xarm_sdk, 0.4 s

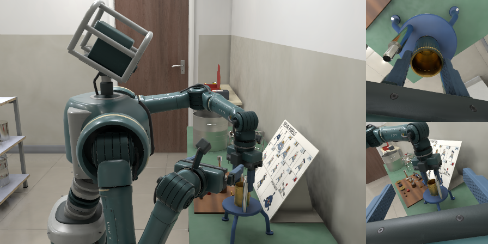R 301 -279 324, 60 79 -7, 80 -61 -3, 110. L 443 -70 166, 0 0 -100, 47 -88 0, 49. Base. Camera 88 -1098 655, 15 96 -26, 99 -15 0
right.set_servo_cartesian([301.0, -278.7, 323.9, -155.3, -85.6, 28.1])
right.set_gripper_position(850)
left.set_servo_cartesian([442.6, -69.7, 165.8, 179.9, -0.1, 28.0])
left.set_gripper_position(376)
base.move(0.0, 0.0, 0.0)

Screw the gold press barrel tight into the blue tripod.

right.set_servo_cartesian([300.9, -278.6, 323.9, -155.5, -85.6, 28.3])
left.set_servo_cartesian([442.0, -69.0, 164.7, 179.9, -0.1, -21.6])
left.set_gripper_position(299)
base.move(0.0, -0.1, 0.0)
